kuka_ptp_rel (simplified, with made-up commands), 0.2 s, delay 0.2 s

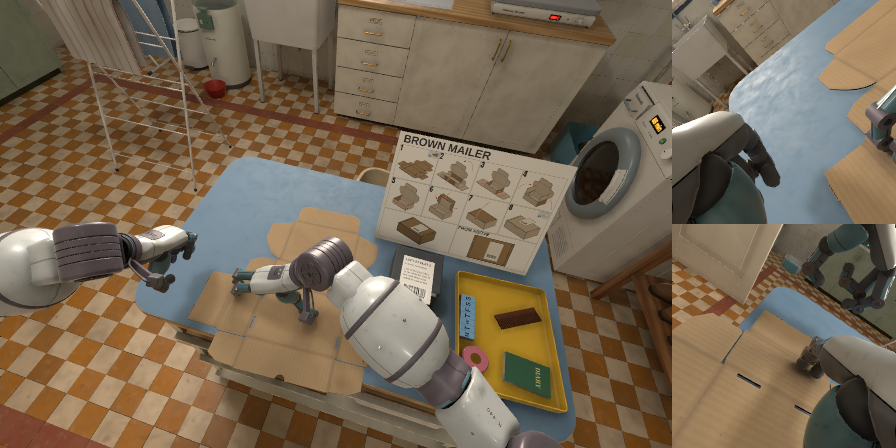R joints 84 49 -62 118 85 -65 -29, 583 -65 2, 0 1 -100, 4 100 1, 119, tips 21 -40 133, 30 156 135, 6 157 135. L joints 74 48 -46 139 37 -106 61, 575 166 71, -6 8 -100, -100 -1 6, 28, tips 24 -25 133, 25 -92 135, 8 -54 93. Torso joints 360. Base. Camera 309 -257 730, 60 12 -79, 26 -97 5

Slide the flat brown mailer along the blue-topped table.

R: PTP_REL {A1 0.73, A2 -3.10, A3 -0.55, A4 -1.79, A5 -1.30, A6 -0.51, A7 1.28}
R: SET_middle({middle_x 0.3, middle_y -0.9, middle_z 0.2})
L: GRIP(28.1)
